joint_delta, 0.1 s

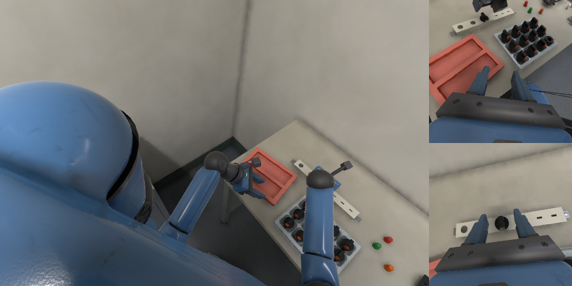R joints -22 19 78 -29 -63 -136, 665 -79 855, 67 -19 -72, -27 -96 0, 56. L joints 7 -12 120 42 -85 120, 439 108 897, 39 -62 -68, -85 -53 0, 49. Torso joints 686. Base. Camera 89 46 1603, 47 37 -80, 62 -78 0

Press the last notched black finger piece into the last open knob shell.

R500505470495523512500 L500500500501500500500 B500500500
